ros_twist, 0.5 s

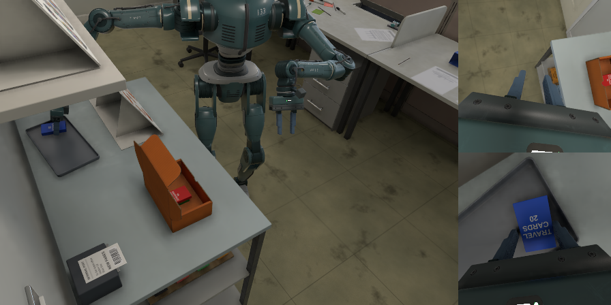R 159 -794 21, 5 -27 -96, -98 -18 0, 68. L 541 71 234, 53 -2 -85, -2 -100 1, 35. Base. Camera 1370 -353 983, -69 19 -70, 20 98 7

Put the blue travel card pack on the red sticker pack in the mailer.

right_twist: {linear: {x: -0.002, y: 0.001, z: -0.002}, angular: {x: 0.00, y: 0.00, z: 0.00}}
right_gripper: {position: 0.055}
left_twist: {linear: {x: 0.000, y: 0.000, z: 0.000}, angular: {x: 0.00, y: 0.00, z: 0.00}}
left_gripper: {position: 0.035}
cmd_vel: {linear: {x: 0.000, y: 0.000}, angular: {z: 0.000}}
